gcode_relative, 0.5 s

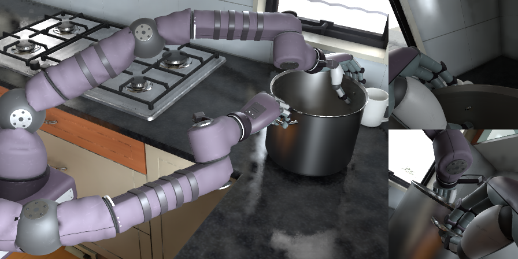R 594 511 173, 17 73 -66, 26 62 75, 0, tips 15 39 139, 22 45 142, 5 40 139, -12 45 136, -27 44 120. L 722 758 166, 51 22 -83, -20 -91 -37, 32, tips 15 -11 140, 21 -63 141, 4 -52 141, -13 -55 136, -28 -54 121. Camera 907 -376 789, -42 70 -58, 85 52 1

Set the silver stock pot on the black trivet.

T1 G91 G1 X-0.9 Y-5.5 Z0.8 A0.0 B0.0 C0.0 S22.2
T1 M100 (thumb) -1.1 -24.9 3.7
T1 M100 (index) 1.0 23.5 2.3
T1 M100 (middle) -0.1 20.1 2.1
T1 M100 (ring) -0.9 23.6 0.5
T1 M100 (little) -0.1 21.5 0.1
T2 G91 G1 X-0.5 Y-1.5 Z0.3 A-0.7 B0.5 C-0.3 S73.1
T2 M100 (thumb) -0.7 24.9 0.7
T2 M100 (index) 0.5 -26.4 1.8
T2 M100 (middle) -0.1 -34.3 0.9
T2 M100 (ring) -0.2 -29.0 0.3
T2 M100 (little) -0.7 -35.7 -1.3
